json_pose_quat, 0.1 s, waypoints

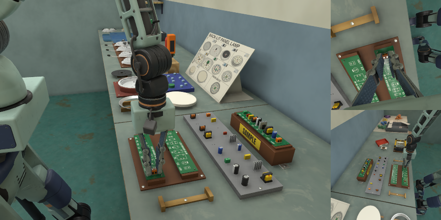R 382 -78 43, 0 0 -100, -100 -4 0, 14. Base. Camera 305 -591 467, 18 88 -45, 98 -20 0
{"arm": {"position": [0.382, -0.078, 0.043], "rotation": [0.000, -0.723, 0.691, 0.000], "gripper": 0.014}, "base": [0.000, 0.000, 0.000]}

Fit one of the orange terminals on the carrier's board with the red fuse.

{"arm": {"position": [0.382, -0.079, 0.043], "rotation": [0.003, -0.727, 0.687, -0.003], "gripper": 0.030}}
